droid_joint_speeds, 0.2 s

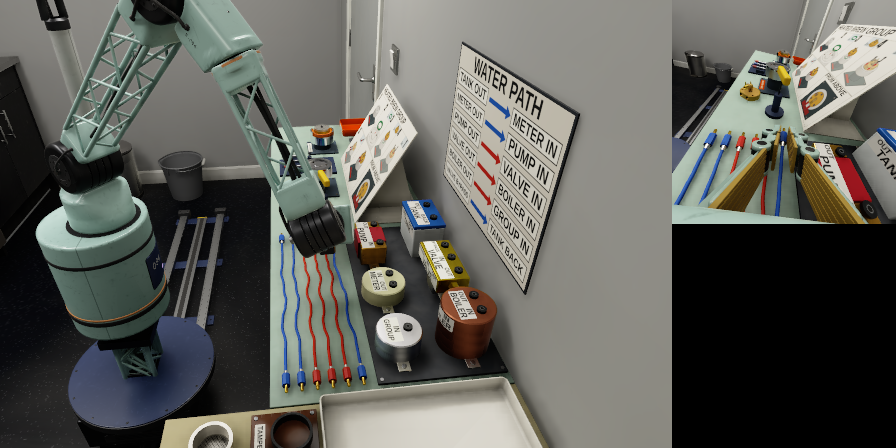R joints 40 43 107 51 75 18, 662 -196 61, 17 84 -52, 98 -13 12, 13. Torso joints 31. Camera 554 -1172 701, 10 83 -55, 99 -12 0

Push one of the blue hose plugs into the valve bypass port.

[0.12, -0.24, 0.35, 0.30, -0.34, -0.67, 1.00, 0.000]
